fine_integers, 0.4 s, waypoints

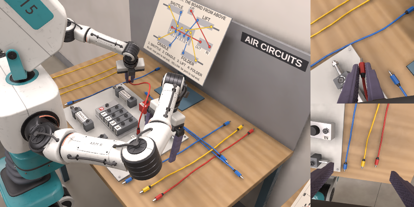R 383 -326 179, -21 -1 -98, 6 -100 0, 128. L 586 202 79, 18 42 -89, 92 -40 0, 14. Base. Camera -70 -924 1000, 45 62 -64, 81 -59 0
38312,-32604,17856,31171,861,-3255,12800,58627,20182,7922,-23660,-15466,-5646,1450,0,0,0

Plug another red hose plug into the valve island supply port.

38334,-32585,17900,31160,862,-3239,12800,52837,17604,10905,-26298,-16737,-100,0,-3,-1,0
